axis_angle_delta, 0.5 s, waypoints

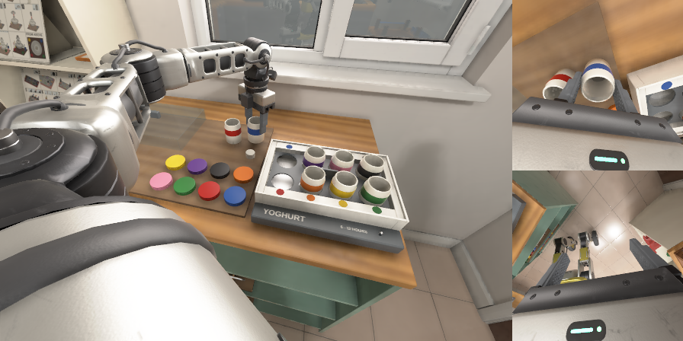R 310 -289 285, 0 0 -100, 0 -100 0, 110. L 490 462 83, -1 0 -100, -5 -100 0, 55. Base. Head 46 45. Camera 97 58 446, 49 50 -71, 72 -70 0

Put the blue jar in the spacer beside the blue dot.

right position: 0.0 0.0 0.0
left position: -2.0 -7.8 7.0; gripper: 4.3
base: 0.0 0.0 0.0
